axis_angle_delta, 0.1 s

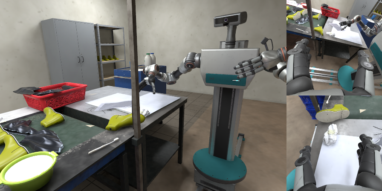R 378 -511 158, 76 11 -64, 15 -99 0, 126, tips 0 -75 145, 23 74 147, 0 74 147, -23 74 147. L 485 120 380, -1 -93 -37, -99 -5 16, 126, tips 0 76 145, 23 -74 147, 0 -74 147, -23 -74 147. Base. Camera 1411 201 482, -78 -56 -27, -57 82 -3

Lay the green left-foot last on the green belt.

right position: 0.1 0.0 0.0
left position: 0.1 0.0 0.0
base: 6.4 0.0 0.0
